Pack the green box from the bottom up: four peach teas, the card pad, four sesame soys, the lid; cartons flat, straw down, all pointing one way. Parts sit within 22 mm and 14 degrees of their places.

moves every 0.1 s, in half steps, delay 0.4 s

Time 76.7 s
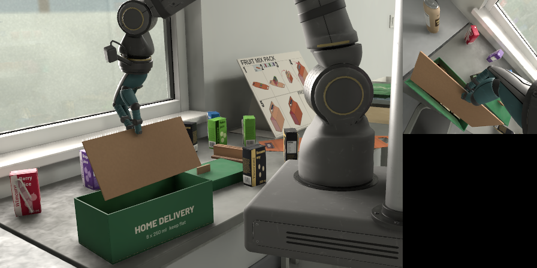C513 R464547474529591469438542566000t512531604i517542605m503543605e540465459

R503506508495508509500
R505508510494510510500
R507510511494512513500
R503514508492510509500
R503526505490508502500
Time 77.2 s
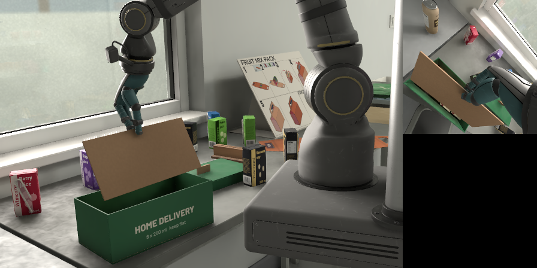C513 R464547475526591468438541567000t512531604i517542605m503543605e541465459

R502532504491502495500t500510497m500498500
R499530504493498489500
R495522503498494487500
R490520499500492484500m501496498
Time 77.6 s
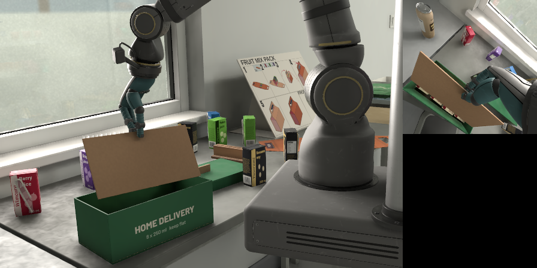C513 R464550476518591462440541569000t512531604i517542605m503543605e543465459

R487524500500494484500
R487528502498496487500
R489532507493498489500
R491534508491500492500
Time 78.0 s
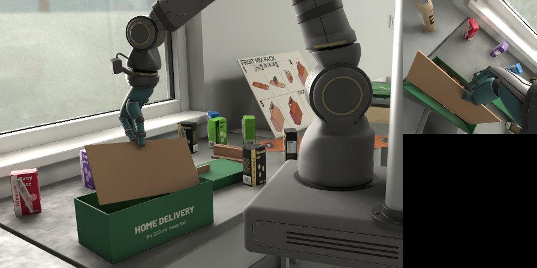C513 R464555476524588460442547567000t512531604i517542605m503543606e539466460

R492536509491500492500
R492536509491500492500
R492534509491500492500
R492532509491500492500
